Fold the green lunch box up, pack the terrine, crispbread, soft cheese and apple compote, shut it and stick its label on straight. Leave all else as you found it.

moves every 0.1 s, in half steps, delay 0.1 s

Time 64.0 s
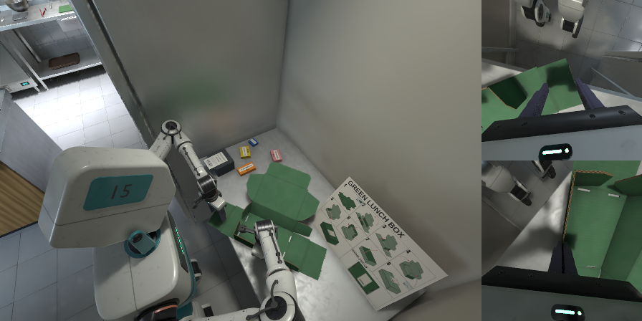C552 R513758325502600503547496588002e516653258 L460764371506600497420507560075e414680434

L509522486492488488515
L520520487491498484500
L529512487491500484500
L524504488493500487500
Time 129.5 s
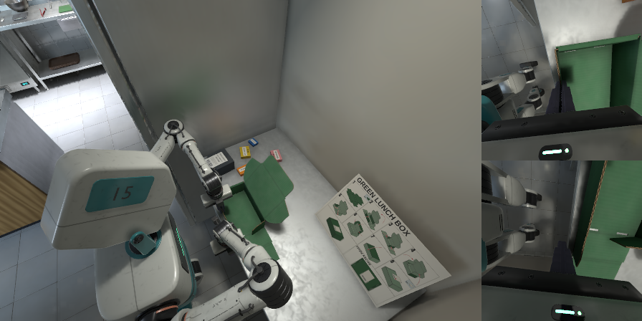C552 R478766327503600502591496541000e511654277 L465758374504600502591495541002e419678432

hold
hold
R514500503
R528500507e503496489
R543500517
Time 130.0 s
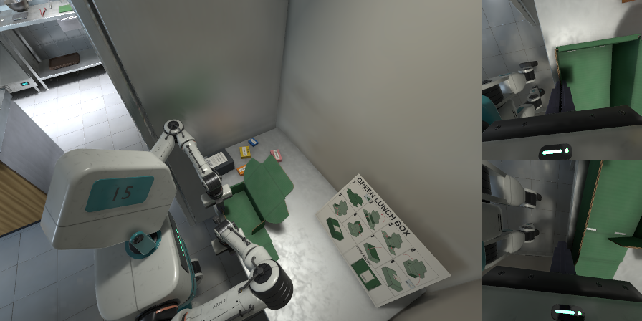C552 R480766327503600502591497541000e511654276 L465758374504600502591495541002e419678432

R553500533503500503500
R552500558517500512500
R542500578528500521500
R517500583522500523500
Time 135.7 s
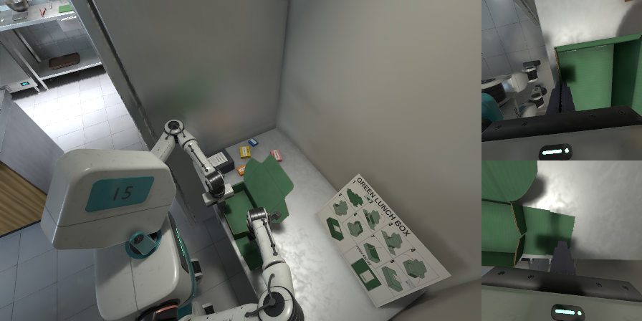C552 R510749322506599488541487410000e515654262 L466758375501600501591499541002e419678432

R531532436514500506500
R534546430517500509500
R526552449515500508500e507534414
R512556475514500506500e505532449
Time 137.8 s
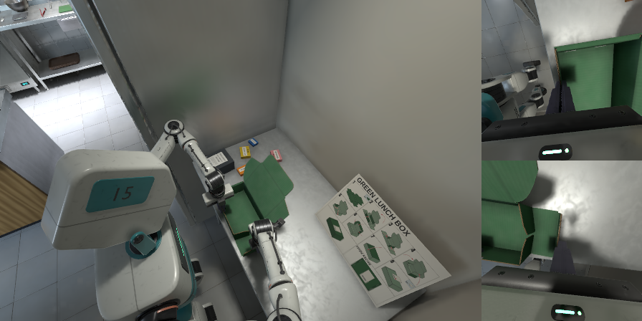C552 R508752326497600507541508409000e518659251 L466758375501600501591499542002e419678432

R481510547525500512500
R484520542524500511500
R486526535521500511500
R490530528514500506500
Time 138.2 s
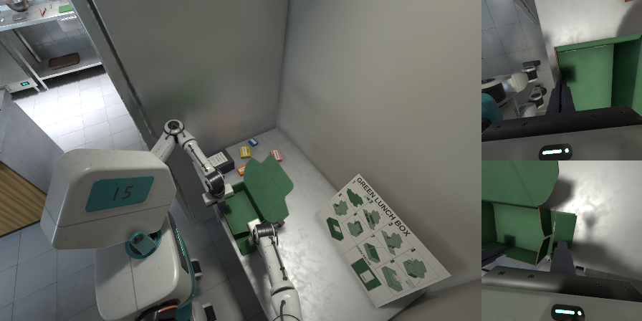C552 R504754336489596525539527412000e519665248 L466758375501600501591499542002e419678432

R492530524507500504500
R495532515
R498526507501500501500
R501498499504500502500
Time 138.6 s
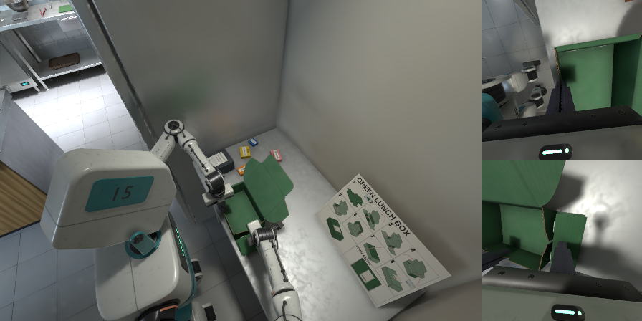C552 R502760340486594532538535414000e521670250 L466758375501600501591499542002e419678432

R506470489507500502500
R512464478508500503500
R514472474507500504532
R508478488e495490472
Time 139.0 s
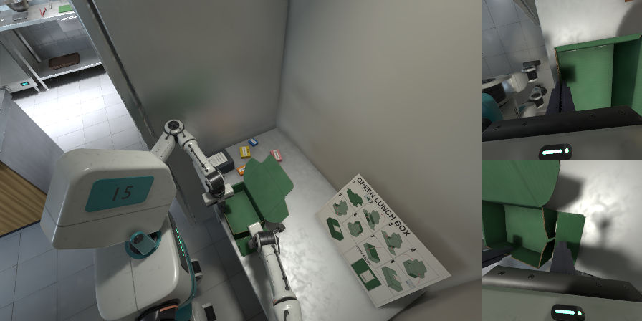C552 R503756338485592536538539416000e520670243 L466758375501600501591499542002e419678432

R501482504501500501540e497486497
R497486517500500500540
R495488518500500500540
R494490520497500500540
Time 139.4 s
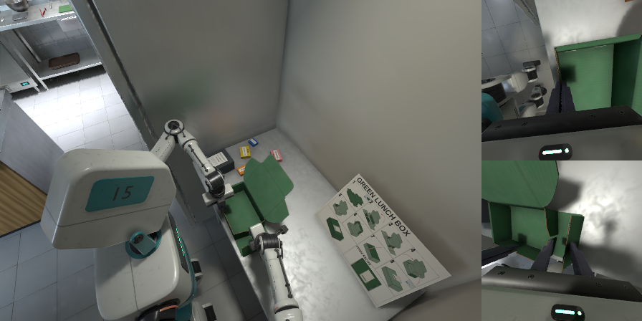C552 R503751337484591538537541417051e520668240 L466758375501600501591499542002e419678432

R494492520496500498540
R495500518496500498535
R498510513
R501524501
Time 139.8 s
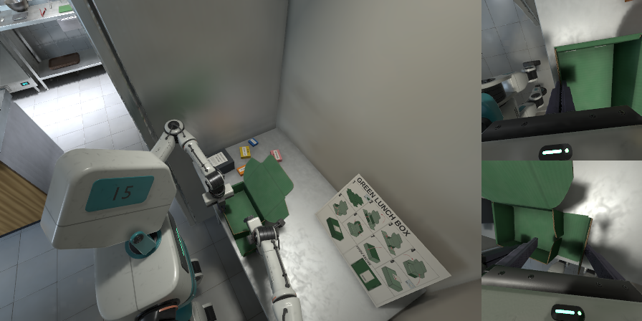C552 R501750341485592536538539416126e520666246 L466758375501600501591499542002e419678432

R504534493500500500500
R506524495
hold
R501502501
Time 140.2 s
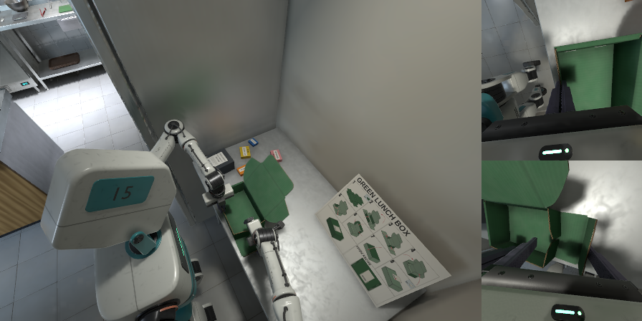C552 R501755341485592535538539416126e520669246 L466758375501600501591499542002e419678432

hold
hold
R501526501
R500546506
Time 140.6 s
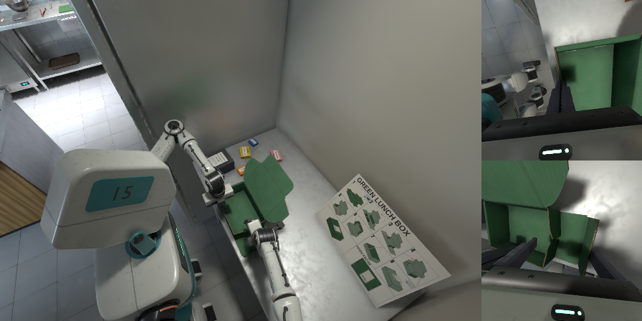C552 R501755341485592535538539416126e520669246 L466758375501600501591499542002e419678432

R494534520e500508533
R489510532e499498540
R490492531
R489478526508500503494
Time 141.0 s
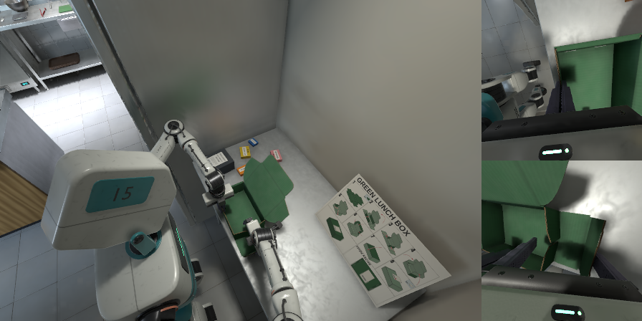C552 R500761343485593534538538415126e521671251 L466758375501600501591499542002e419678432

R489464524515500508500
R489456524521500511488
R494456517525500512500
R495456518528500512484
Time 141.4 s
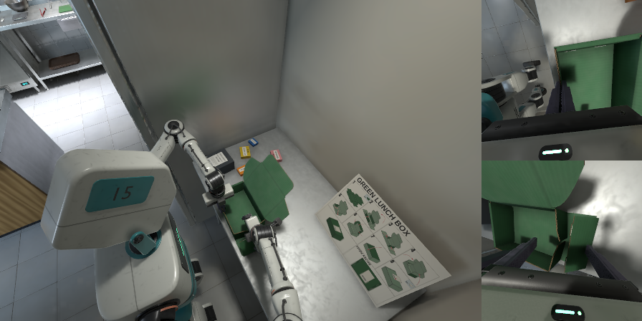C552 R499755346482590540537543418126e521670249 L466758375501600501591499542002e419678432

R491460522529500514500
R491466525526500514500
R495480515517500509500
hold
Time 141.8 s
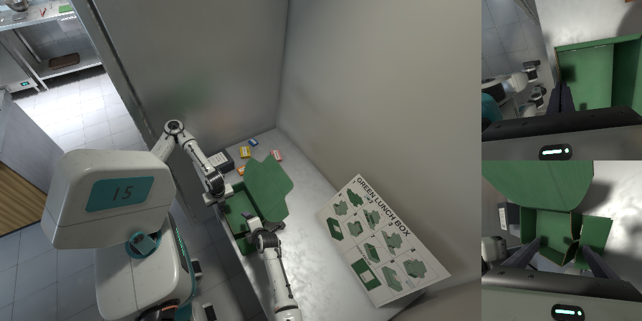C552 R497745351475578557532562429110e521676239 L466758375501600501591499542002e419678432

R501500504
hold
R504504499499500499510
R510508485486500494500e500476508 L500520497501500499500
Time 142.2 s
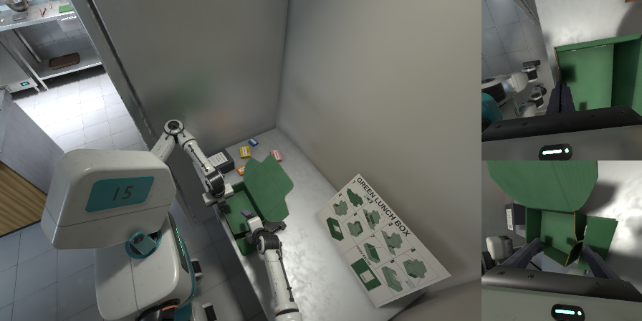C552 R497744351474576559531565430110e521677239 L466758375501600501591499542002e419678432

R518514470474500489515e498456524 L499520496502500496500
R521532464467500485500 L497520497502502496500
R520552463462500483500 L497520497502502496500
R517566474467500485500 L497520497502500496500
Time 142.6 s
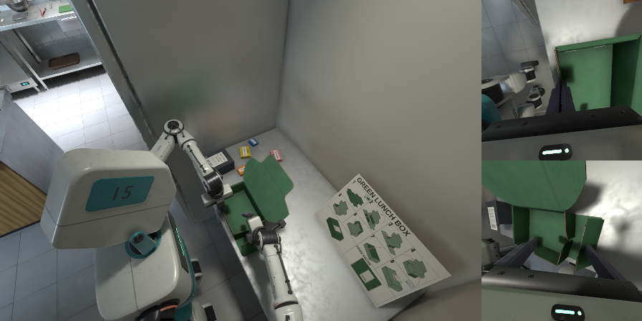C552 R499748346480587545536550421125e520670243 L466758375504600502591496542002e419678432

R509574486471500486500 L497520497502500496500
R503562500478500491500
R497540511485500492500e494500558
R494520520e493496545
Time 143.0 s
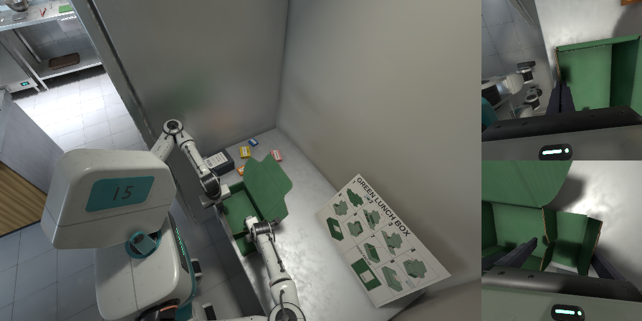C552 R501762342489596525540527412125e520669257 L465758375507600504590492542002e418678433

R491506522
R492502521503500503500
R492496521510500505500
R492486521518500508500
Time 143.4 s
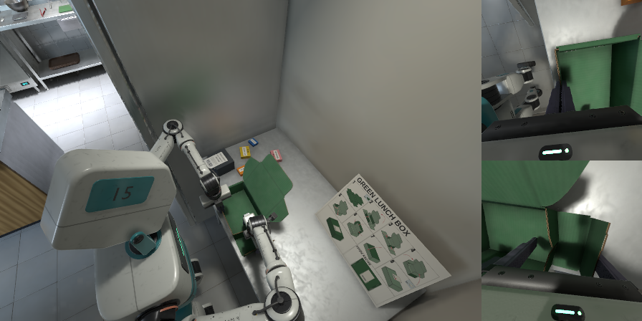C552 R500764344492598519540521411126e519669264 L465758375507600504590492542002e418678433

R491474519525500512500
R489466521528500512500 L502520496
R488462525529500514494
R488462525528500512500
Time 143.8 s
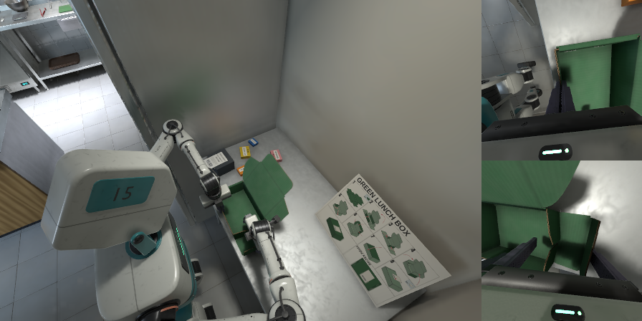C552 R500760345487595529539532414126e520670256 L465758375507600504590492542002e417678433

R494468514521502511500
R498478510512502508500
R498490507507500504500
hold
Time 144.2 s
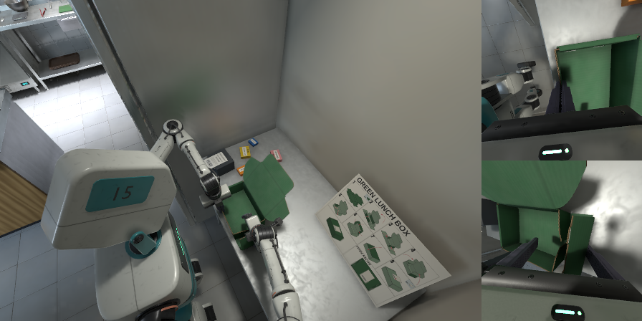C552 R499754348481589542536546419120e521672248 L465758375507600504590492542002e418678433

R501500501
R501502501500500500500
hold
hold
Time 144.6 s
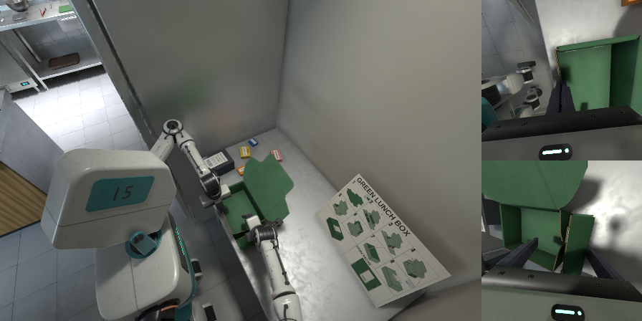C552 R498753348481588543536547420120e521672248 L465758375507600504590492542002e418678433

R498482510510500505497
R495464518519500509500
R492460521525500512500e500516465
R489464524526500514490
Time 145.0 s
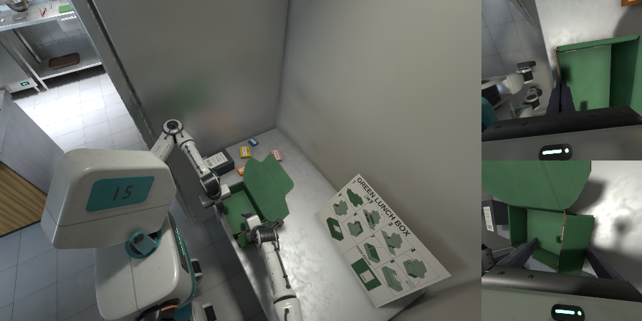C552 R498749350478584550535554423120e521674244 L465758375507600504590492542002e418678433

R489468529529500514500
R489476529528500512475
R495490515519500509500 L502520496498502504500
R501506501511500506466 L503520497496502507500
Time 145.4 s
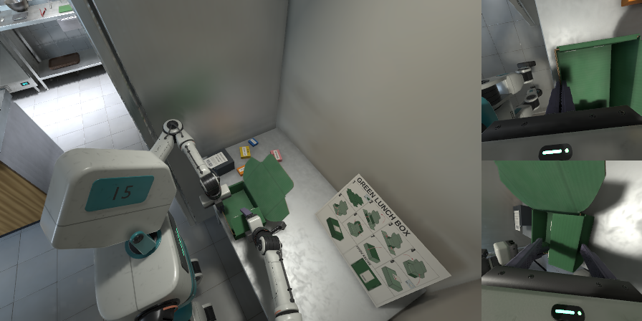C552 R495742355471570566529572437089e521680238 L465758375507600504590492542002e418678433

R506518492
R503518494504500502500 L503520494498504504500
R499514496
R500514497
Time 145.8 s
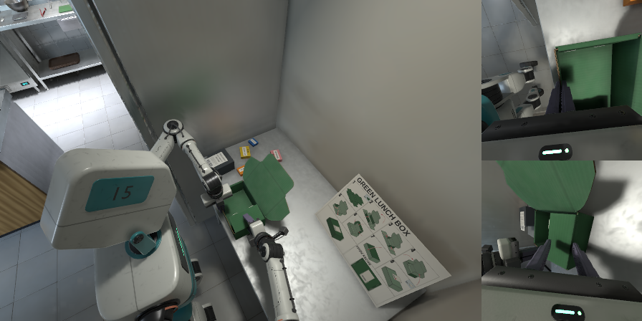C552 R496744354469565570527576441055e520685233 L465758375504600503590495543002e418678433

hold
hold
R501518507483498494497
R503532509468496486488e510450573
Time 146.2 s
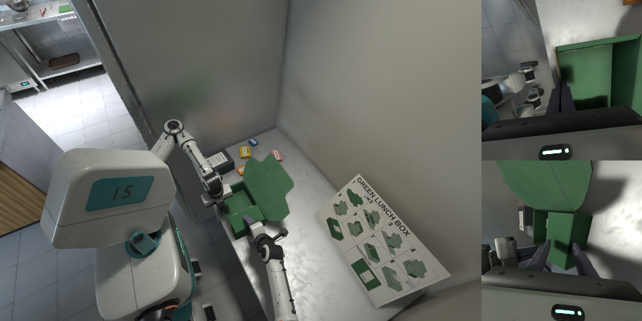C552 R496745353469565569527576441055e520686233 L466758375504600502590496543002e419678433

R504536507462498483500e507438584 Le506506497
R504538502461500482478
R506534500461500482500
R501532504465500483500
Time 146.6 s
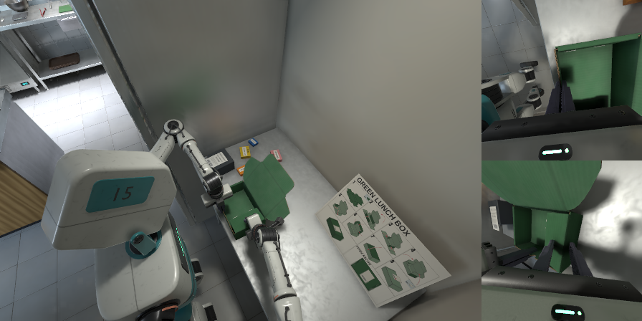C552 R497752353477585548536553423034e521674249 L466758375504600503590496543002e419678432

R501524504479502489500
hold
hold
hold
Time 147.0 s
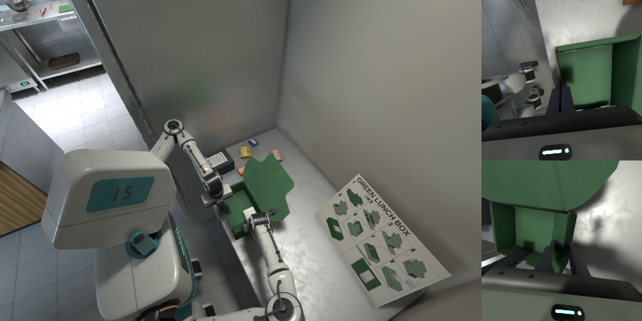C552 R497755353485593533540536416034e519669261 L466758375504600503590496543002e419678432

R493510496489500483490
R485516490479502468490
R482516489477504464490
R482514492481504465505 L499520499499502501500
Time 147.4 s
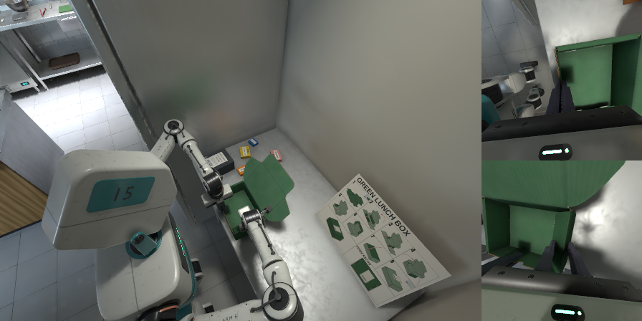C552 R496757352497597525543524413030e517663268 L466758375504600503591496542002e419678432

R476520498484504471506e455466580
R482520501491504484500
R489514502 L500520497
hold
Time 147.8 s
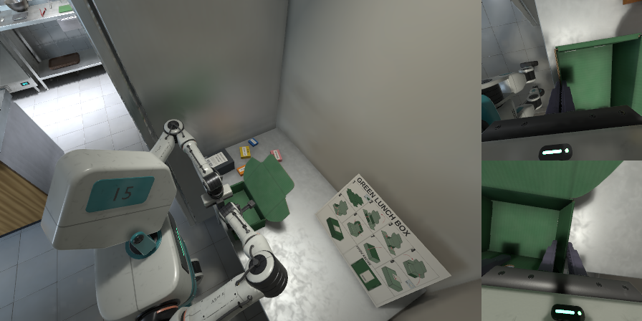C552 R493759350519597513543504410026e508655283 L466758375504600503591496542002e419678432

hold
R501502501500500500500 L501502501500500500500
hold
hold
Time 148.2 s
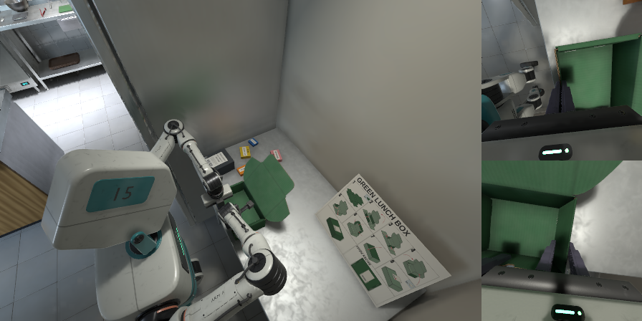C552 R492760350519597513543504410031e508656283 L466758375504600503591496542002e419678432

hold
hold
R500520500497500494500
R499536499496502490490
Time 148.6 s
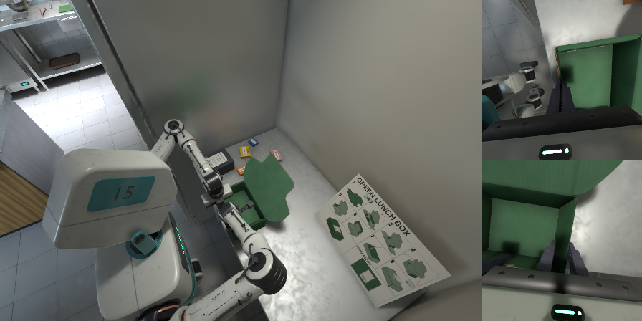C552 R492760350519597513543504410032e508656283 L466758375504600502591496542002e419678432

R499532493496502493484
R503518489499500499478
R505510487
R502504493
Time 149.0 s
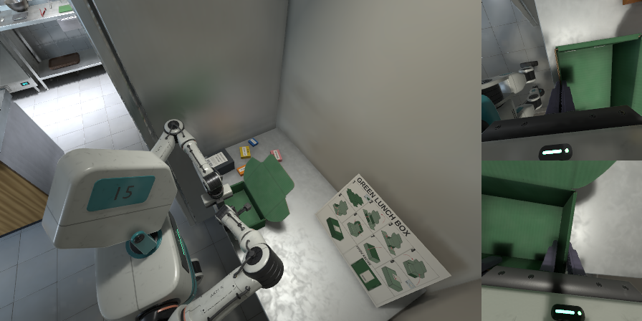C552 R493765348524596511542500409013e507657287 L466758375504600503591496542002e419678432

hold
hold
hold
hold
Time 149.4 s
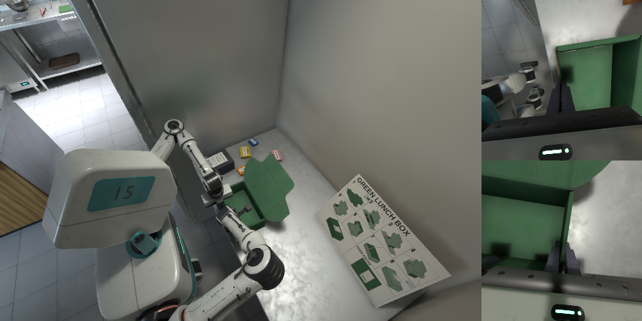C552 R493765348524596512543500409011e507657286 L466758375503600503590496542002e419678432

hold
L500500503499500501520
L498498504
hold
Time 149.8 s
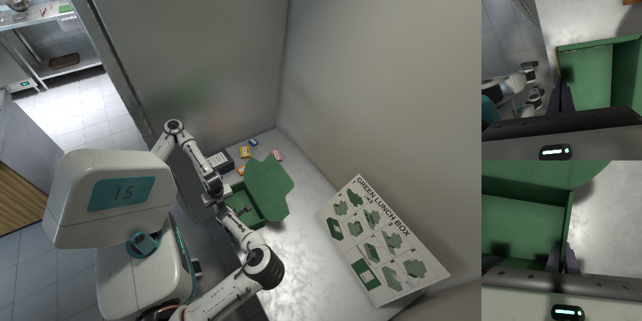C552 R493765348524596512543501410011e507657286 L465758375503600502591496542002e418678433

L501492501497498500500
R501502499 L503454500497496500500
L509420497497490503494
L534434490493472507500
